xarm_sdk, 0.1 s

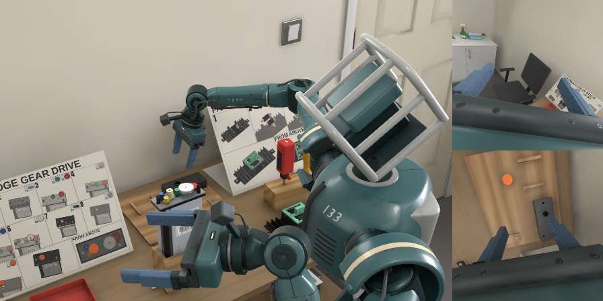R 385 -617 182, 23 -4 -97, 45 -88 15, 70. L 473 295 598, 95 -30 -11, -30 -95 7, 110. Base. Camera 430 1009 1184, -9 -85 -52, -99 11 0
right.set_servo_cartesian([385.5, -617.2, 181.6, 171.4, -10.6, 28.8])
right.set_gripper_position(541)
left.set_servo_cartesian([473.4, 294.6, 597.7, 150.0, -82.5, 12.5])
left.set_gripper_position(850)
base.move(0.0, 0.0, 0.0)

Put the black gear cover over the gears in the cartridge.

right.set_servo_cartesian([384.8, -658.3, 143.1, 174.8, -5.8, 27.4])
right.set_gripper_position(564)
left.set_servo_cartesian([473.6, 294.7, 597.7, 149.9, -82.5, 12.6])
base.move(-0.1, -0.2, 0.0)
